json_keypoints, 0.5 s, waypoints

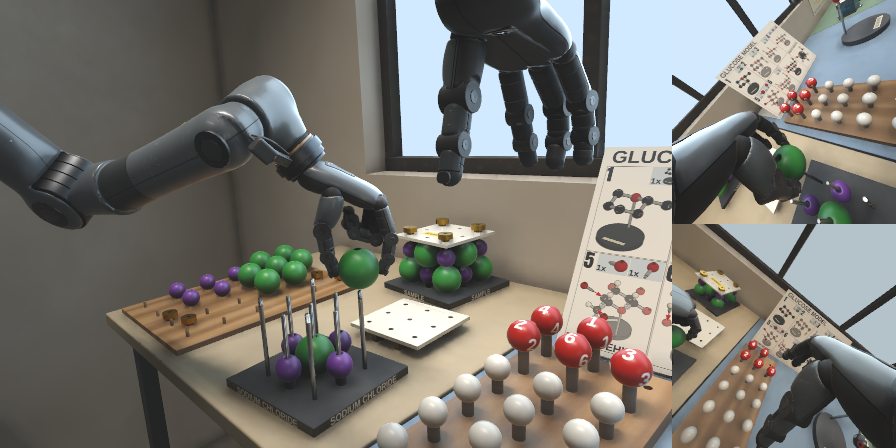R 502 -341 293, 0 0 -100, 100 0 0, 96, tips 17 -13 122, 29 106 123, 6 107 125, -18 107 121. L 532 -114 157, 0 0 -100, -86 52 0, 28, tips 17 -15 123, 26 -75 125, 6 -45 63, -14 -43 56. Base. Camera 174 -570 329, 57 80 -20, 80 -59 -8
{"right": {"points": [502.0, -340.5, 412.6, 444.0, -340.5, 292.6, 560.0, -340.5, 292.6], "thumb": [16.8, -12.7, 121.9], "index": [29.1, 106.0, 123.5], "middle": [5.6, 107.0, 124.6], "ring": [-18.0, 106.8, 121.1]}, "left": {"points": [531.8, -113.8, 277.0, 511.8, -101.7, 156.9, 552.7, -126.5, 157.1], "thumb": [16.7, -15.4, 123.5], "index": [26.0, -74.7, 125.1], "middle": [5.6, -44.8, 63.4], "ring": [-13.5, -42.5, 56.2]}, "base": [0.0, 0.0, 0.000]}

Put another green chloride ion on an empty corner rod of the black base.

{"right": {"points": [501.5, -339.7, 412.5, 443.5, -339.7, 292.5, 559.5, -339.7, 292.5]}, "left": {"points": [532.6, -114.2, 265.0, 518.2, -105.6, 145.0, 546.3, -122.6, 144.9], "thumb": [19.7, -32.2, 120.6], "index": [25.0, -59.2, 121.8], "ring": [-13.4, -42.1, 56.5]}, "base": [0.1, 0.0, 0.000]}
